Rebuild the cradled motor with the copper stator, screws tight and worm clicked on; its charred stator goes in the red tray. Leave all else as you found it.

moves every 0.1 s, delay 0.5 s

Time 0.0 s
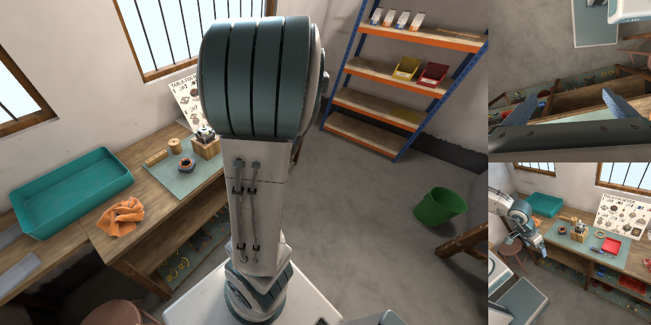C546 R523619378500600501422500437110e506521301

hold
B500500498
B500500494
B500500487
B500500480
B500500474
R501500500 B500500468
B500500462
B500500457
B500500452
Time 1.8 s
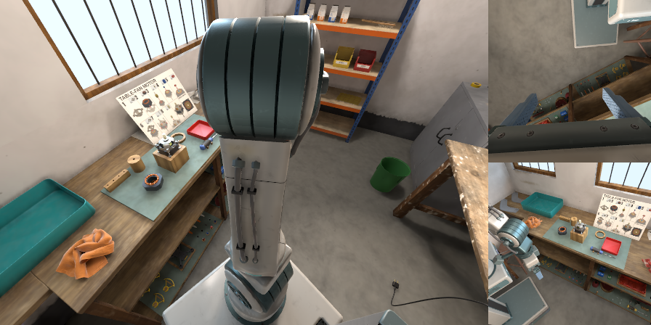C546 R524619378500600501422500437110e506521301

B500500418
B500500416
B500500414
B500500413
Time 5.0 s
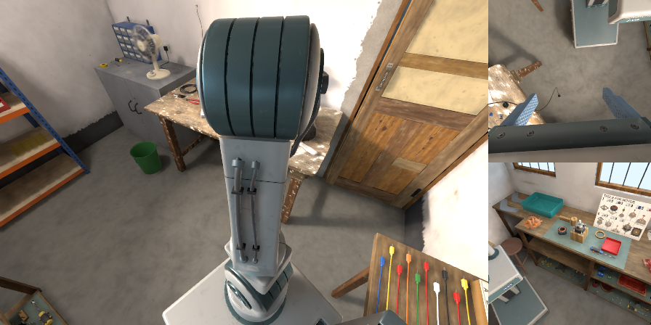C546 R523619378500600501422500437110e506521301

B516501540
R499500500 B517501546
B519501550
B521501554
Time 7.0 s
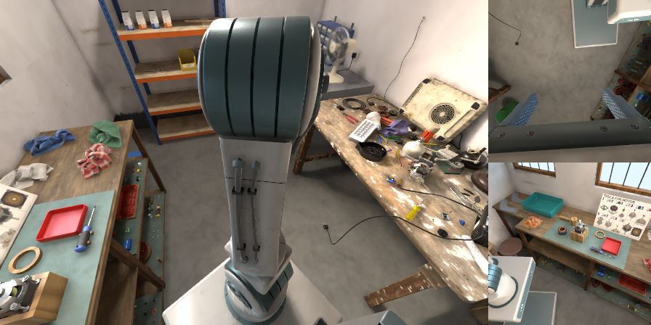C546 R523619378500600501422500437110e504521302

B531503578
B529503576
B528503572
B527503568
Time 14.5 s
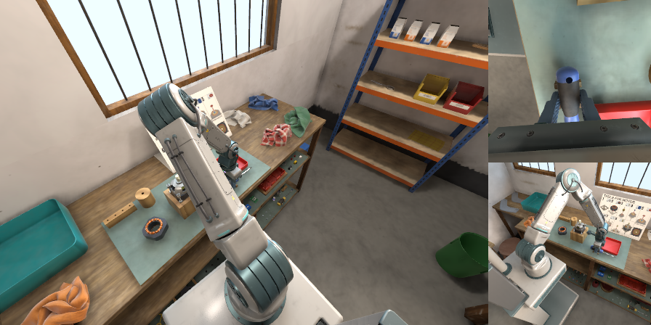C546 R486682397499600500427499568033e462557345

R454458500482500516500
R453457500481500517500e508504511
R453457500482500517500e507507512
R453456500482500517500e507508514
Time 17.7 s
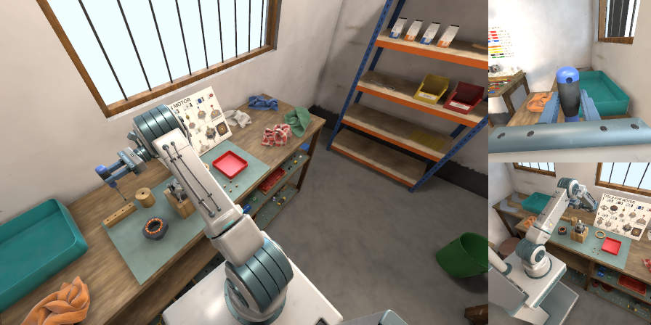C546 R381639365432508427427499568033e453575352

hold
R501500500
R501502500
R500504501
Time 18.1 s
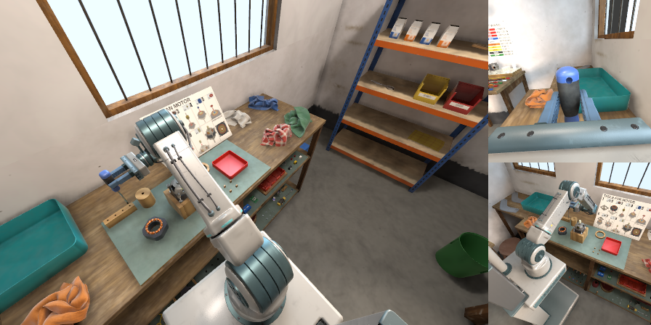C546 R381642365432508427427499568033e452577352

R500505501499500500500
R500506501
R500506500
R500506500
R500505500
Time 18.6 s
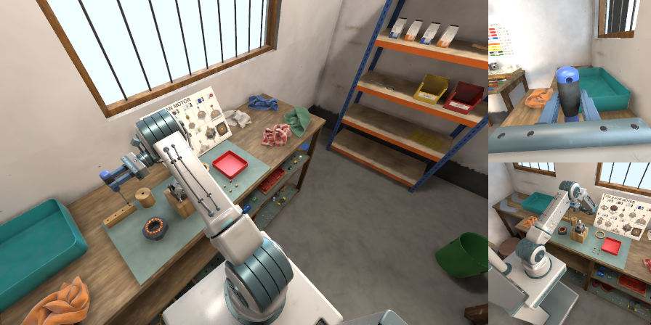C546 R381643365432508427427499568033e452578353

hold
R500501500
hold
hold
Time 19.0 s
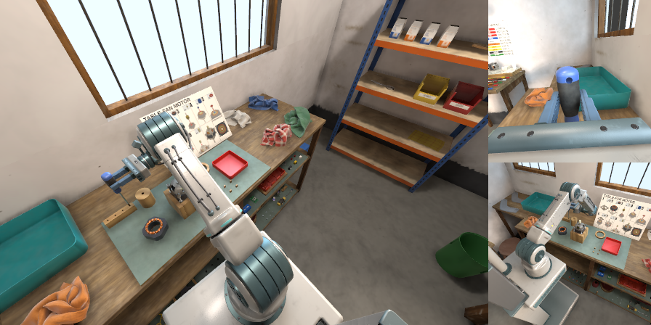C546 R381646365432507427427500568033e452580354

hold
R500502500
R500504500
R500508500
R500511500
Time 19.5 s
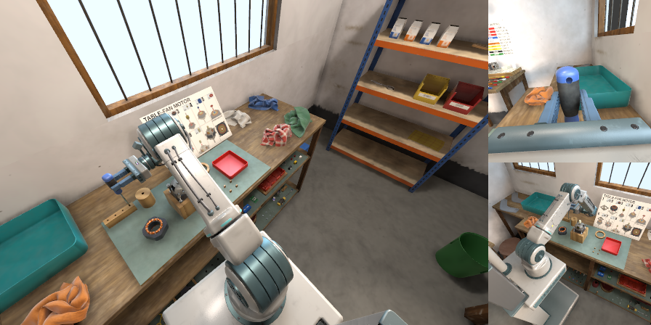C546 R381646365432507427427500568033e452580354

R500512500
R500515500
R500509501
R501504500501500500525
R500502500
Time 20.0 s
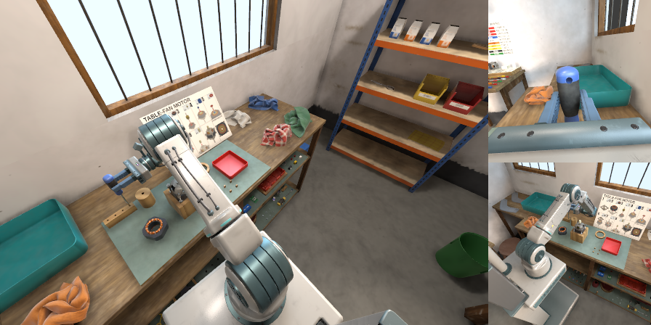C546 R381648365432507427427499568033e451583355

Re497501498
hold
hold
hold
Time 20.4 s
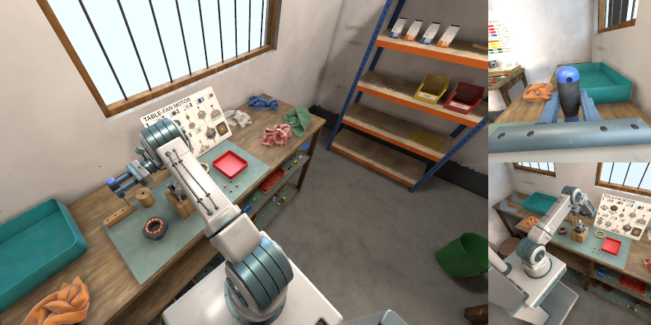C546 R381653365432507427427499568038e451585356

R500501500503499497500
R500502499507499493500
R500503498513498488500
R500505498519497483500
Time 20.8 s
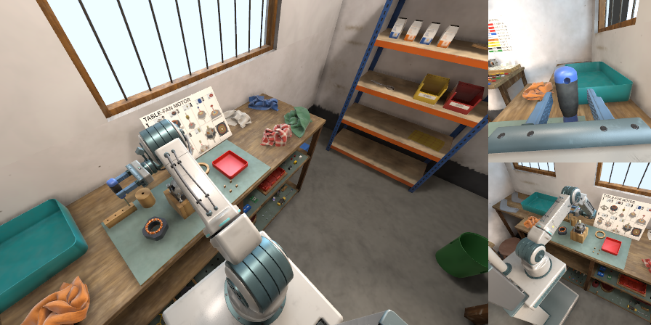C546 R381653365432508427427499568058e450586355

R500506499523497481500
R500506499524497480500e485471462
R501505500525497479500e483475458
R501504500525497479500
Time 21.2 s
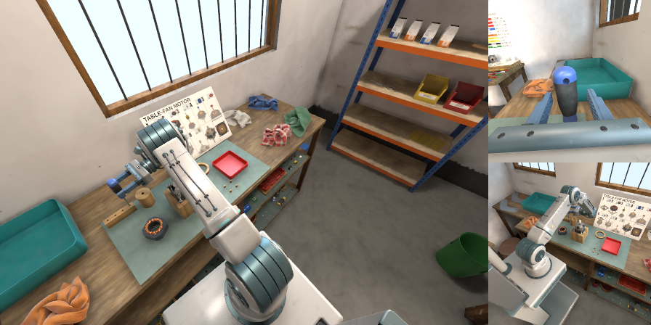C546 R381654365434518427426500567058e449581351

R502504501526497480500
R502504502526497480500
R502503502526497480500
R502502503526497481500
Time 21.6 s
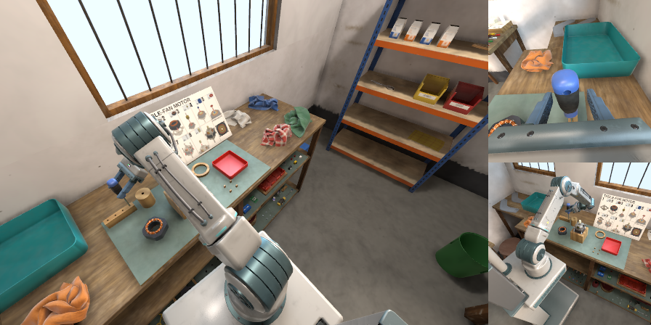C546 R381657365448558438423499564058e443569336

R502500503524497483500
R501500503520497486500e484508462
R501500502514498490500
R501501501508499493500
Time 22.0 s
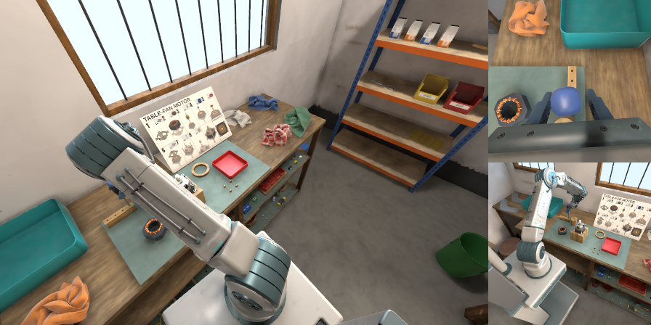C546 R382658366476592469420499560058e436563318

R501500501504500497500
hold
hold
hold
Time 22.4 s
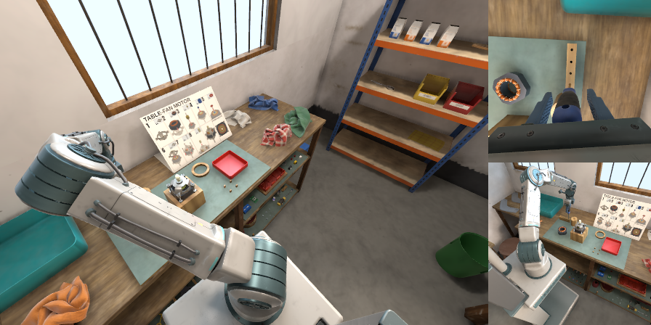C546 R382658367495600495418499557058e430565303

R501500500500499500500
R501500500500498501500
R501500500
R502500501500499501500
